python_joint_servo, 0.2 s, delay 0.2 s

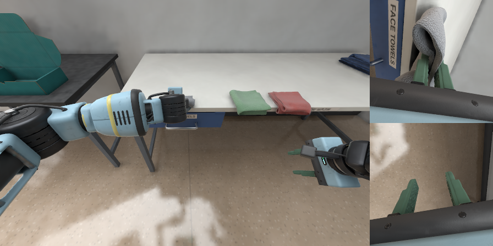R joints 59 86 -27 141 -115 76 -36, 424 -354 807, 42 2 -91, 91 1 42, 47. L joints 117 18 -89 96 23 -80 -5, 678 33 862, 86 1 -50, 50 0 86, 11. Torso joints 281. Base. Head 0 46. Camera 233 0 1183, 70 0 -72, 0 -100 0
right.servo_j([1.030, 1.495, -0.474, 2.456, -2.000, 1.318, -0.627])
right.gripper.move(0.047)
left.servo_j([2.048, 0.315, -1.555, 1.683, 0.408, -1.398, -0.092])
left.gripper.move(0.011)
torso.move(0.281)
base.move(0.000, 0.000, 0.000)
head.move(0.001, 0.798)

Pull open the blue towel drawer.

right.servo_j([1.129, 1.188, -0.543, 2.465, -2.240, 1.532, -0.576])
left.servo_j([2.107, 0.408, -1.486, 1.804, 0.519, -1.468, -0.149])
left.gripper.move(0.005)
head.move(0.001, 0.799)
